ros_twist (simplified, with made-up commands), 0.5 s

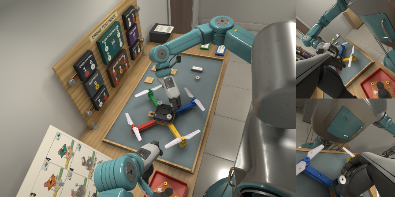R 464 -119 103, 0 0 -100, -70 71 0, 30, tips 15 25 124, 24 69 125, 6 69 125. L 395 194 182, 0 0 -100, -8 100 0, 96, tips 15 12 123, 21 -104 125, 4 -106 125. Base. Camera 234 378 778, 38 -54 -75, -88 -47 -11

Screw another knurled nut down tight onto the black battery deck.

right_twist: {linear: {x: 0.001, y: 0.002, z: -0.006}, angular: {x: 0.00, y: 0.02, z: 2.06}}
right_gripper: {position: 0.016}
right_thumb: {thumb_x: 0.000, thumb_y: 0.012, thumb_z: 0.000}
right_index: {index_x: 0.000, index_y: -0.013, index_z: 0.000}
right_middle: {middle_x: 0.000, middle_y: -0.016, middle_z: 0.000}
left_twist: {linear: {x: 0.000, y: 0.000, z: 0.000}, angular: {x: 0.00, y: 0.00, z: 0.00}}
left_gripper: {position: 0.096}
left_thumb: {thumb_x: 0.000, thumb_y: 0.000, thumb_z: 0.000}
left_index: {index_x: 0.000, index_y: 0.000, index_z: 0.000}
left_middle: {middle_x: 0.000, middle_y: 0.000, middle_z: 0.000}
cmd_vel: {linear: {x: 0.000, y: 0.000}, angular: {z: 0.000}}
